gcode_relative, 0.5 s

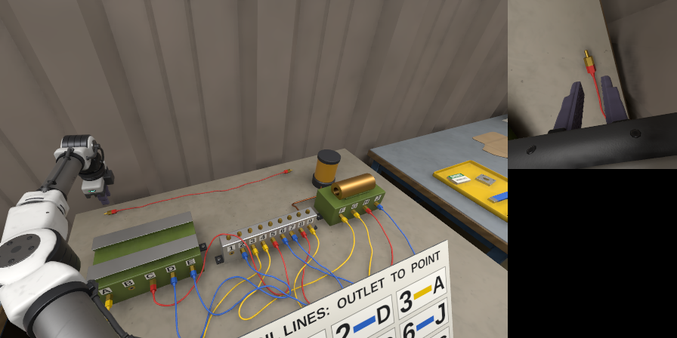R 948 221 90, 20 9 -98, 98 -8 19, 23. Base. Camera 251 -32 633, 74 -30 -61, -37 -93 0

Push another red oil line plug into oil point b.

G91 G1 X6.2 Y5.4 Z-15.4 A0.1 B0.0 C0.9 S23.1
